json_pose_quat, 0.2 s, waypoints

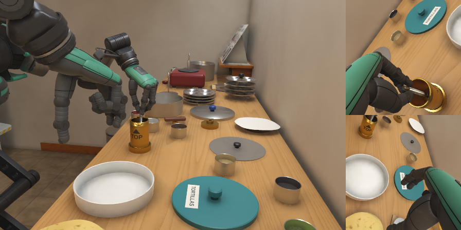R 528 -248 224, -1 -1 -100, 52 86 -1, 80, tips 15 -1 124, 24 95 125, 6 95 125, -10 40 66, -21 39 59. L 522 145 134, -1 1 -100, -92 40 1, 2, tips 16 -33 124, 24 -53 126, 6 -48 123, -10 -43 57, -22 -41 52. Base. Camera 712 -647 384, -11 94 -31, 99 12 2
{"right": {"position": [0.528, -0.248, 0.224], "rotation": [0.002, -0.269, -0.963, 0.004], "gripper": 0.080, "thumb": [0.015, -0.001, 0.124], "index": [0.024, 0.095, 0.125], "middle": [0.006, 0.095, 0.125], "ring": [-0.010, 0.040, 0.066], "little": [-0.021, 0.039, 0.059]}, "left": {"position": [0.522, 0.145, 0.134], "rotation": [0.001, 0.547, -0.837, -0.007], "gripper": 0.002, "thumb": [0.016, -0.033, 0.124], "index": [0.024, -0.053, 0.126], "middle": [0.006, -0.048, 0.123], "ring": [-0.010, -0.043, 0.057], "little": [-0.022, -0.041, 0.052]}, "base": [0.000, 0.000, 0.000]}

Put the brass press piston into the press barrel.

{"right": {"thumb": [0.014, -0.001, 0.125], "ring": [-0.010, 0.041, 0.066]}, "left": {"position": [0.545, 0.170, 0.136], "rotation": [0.001, 0.569, -0.822, -0.007], "gripper": 0.028, "thumb": [0.015, -0.021, 0.124], "index": [0.023, -0.071, 0.124], "middle": [0.007, -0.068, 0.124], "ring": [-0.010, -0.041, 0.061], "little": [-0.021, -0.040, 0.056]}}
